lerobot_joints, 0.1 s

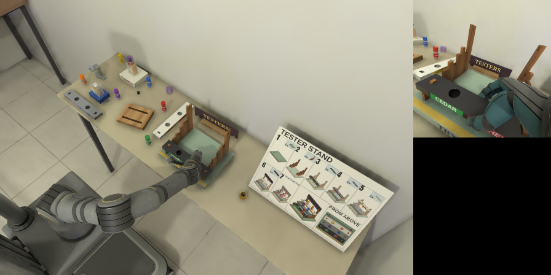R joints 76 58 55 100 2 24 -37, 517 -128 60, 1 48 -88, 100 1 2, 41, tips 12 12 104, 17 65 106, 3 65 105. Torso joints 583. Base. Camera 63 -589 1171, 44 36 -83, 64 -77 0
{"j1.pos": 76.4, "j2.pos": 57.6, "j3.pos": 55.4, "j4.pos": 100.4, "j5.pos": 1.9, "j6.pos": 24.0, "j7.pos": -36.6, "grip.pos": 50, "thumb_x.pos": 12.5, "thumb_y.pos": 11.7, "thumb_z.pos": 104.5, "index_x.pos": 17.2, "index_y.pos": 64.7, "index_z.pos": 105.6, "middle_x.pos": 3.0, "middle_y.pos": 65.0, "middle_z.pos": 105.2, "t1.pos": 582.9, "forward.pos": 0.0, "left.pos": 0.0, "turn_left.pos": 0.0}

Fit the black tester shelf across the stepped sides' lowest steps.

{"j1.pos": 76.4, "j2.pos": 57.7, "j3.pos": 55.4, "j4.pos": 100.5, "j5.pos": 1.9, "j6.pos": 23.9, "j7.pos": -36.7, "grip.pos": 51, "thumb_x.pos": 11.5, "thumb_y.pos": 10.7, "thumb_z.pos": 104.5, "index_x.pos": 17.2, "index_y.pos": 65.7, "index_z.pos": 105.6, "middle_x.pos": 3.0, "middle_y.pos": 66.0, "middle_z.pos": 105.1, "t1.pos": 582.8, "forward.pos": 0.2, "left.pos": -0.1, "turn_left.pos": 0.0}
